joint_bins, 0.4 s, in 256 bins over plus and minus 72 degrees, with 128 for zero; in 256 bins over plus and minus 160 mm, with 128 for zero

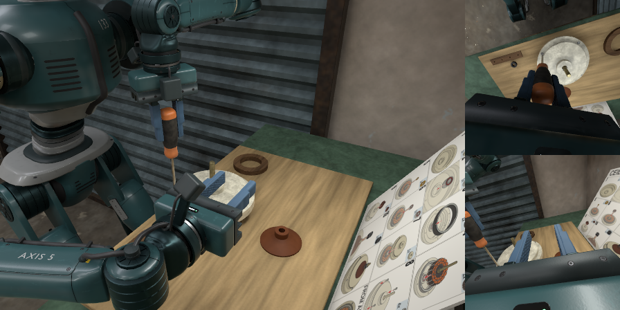R joints 55 39 -56 72 -29 65 -88, 542 -91 1022, -1 100 0, 100 1 0, 44. L joints 108 13 -92 105 -73 88 -117, 357 -23 1039, 1 0 -100, 48 88 1, 29. Torso joints 383. Base. Camera 759 -464 1318, -44 75 -49, 86 51 0

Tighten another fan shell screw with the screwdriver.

128 128 128 128 128 128 128 102 136 128 120 128 135 120 212 0 128 128 128 128
